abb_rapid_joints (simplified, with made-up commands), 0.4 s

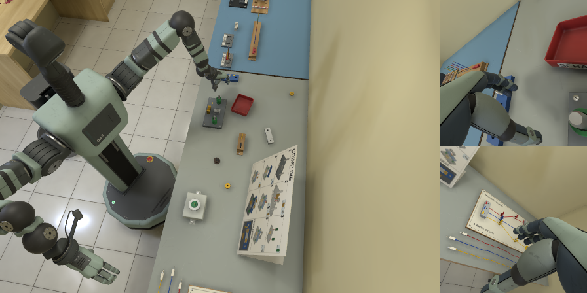R joints 163 57 43 105 71 -14 -47, 479 -343 386, 0 0 -100, 100 0 0, 81, tips 13 -10 103, 18 89 104, 3 90 105, -11 90 102. L joints 145 46 -46 116 6 28 12, 268 592 66, 1 -1 -100, -32 -95 1, 67, tips 12 1 105, 20 -78 105, 5 -79 105, -8 -34 55. Torso joints 755. Base. Camera 800 -204 1241, -26 37 -89, 83 55 -1
T_ROB_R: MoveAbsJ [163.3,56.9,43.3,105.0,70.7,-14.3,-47.4], v10, fine, tool0;
T_ROB_R: g_MoveTo 80.6;
T_ROB_R: Set_thumb [12.5,-10.3,103.3];
T_ROB_R: Set_index [17.8,89.0,104.3];
T_ROB_R: Set_middle [3.3,89.6,105.3];
T_ROB_R: Set_ring [-10.5,89.9,102.2];
T_ROB_L: MoveAbsJ [144.6,46.3,-46.1,116.1,5.7,27.7,11.6], v10, fine, tool0;
T_ROB_L: g_MoveTo 66.9;
T_ROB_L: Set_thumb [12.1,0.9,104.8];
T_ROB_L: Set_index [20.0,-78.4,105.3];
T_ROB_L: Set_middle [5.2,-78.9,105.5];
T_ROB_L: Set_ring [-8.2,-34.1,55.1];
Set_torso [755.3];
Set_base [0.0,0.0,0.0];

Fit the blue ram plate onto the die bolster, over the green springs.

T_ROB_R: MoveAbsJ [163.4,57.0,43.3,105.0,70.7,-14.4,-47.4], v10, fine, tool0;
T_ROB_L: MoveAbsJ [134.5,53.3,-34.0,93.9,30.8,5.3,44.6], v300, fine, tool0;
T_ROB_L: g_MoveTo 66.6;
T_ROB_L: Set_thumb [12.2,0.8,104.9];
T_ROB_L: Set_index [20.0,-78.6,105.3];
T_ROB_L: Set_middle [5.2,-79.0,105.5];
T_ROB_L: Set_ring [-8.2,-34.0,54.5];
Set_base [0.1,0.3,0.0];
